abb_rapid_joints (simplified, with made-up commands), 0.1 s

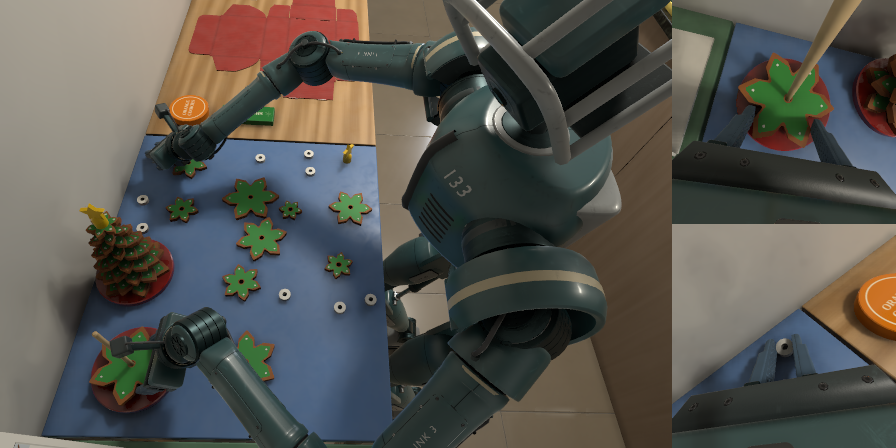R joints 77 26 -108 57 -150 54 97, 711 -304 17, 69 -41 -59, -50 -87 1, 23. L joints 51 41 -60 96 -143 71 48, 586 217 44, 57 0 -82, -1 -100 0, 78. Torso joints 369. Base. Camera 308 422 829, -5 -55 -84, -100 -1 6
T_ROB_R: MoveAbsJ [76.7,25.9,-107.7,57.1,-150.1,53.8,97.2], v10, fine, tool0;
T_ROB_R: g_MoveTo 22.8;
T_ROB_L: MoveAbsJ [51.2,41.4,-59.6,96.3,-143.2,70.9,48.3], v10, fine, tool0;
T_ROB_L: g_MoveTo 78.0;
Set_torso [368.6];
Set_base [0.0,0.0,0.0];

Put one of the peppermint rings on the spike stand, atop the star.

T_ROB_R: g_MoveTo 14.8;
T_ROB_L: MoveAbsJ [50.2,41.2,-60.0,95.6,-144.1,69.7,48.6], v80, fine, tool0;
T_ROB_L: g_MoveTo 68.5;
Set_base [-0.2,-0.1,0.0];
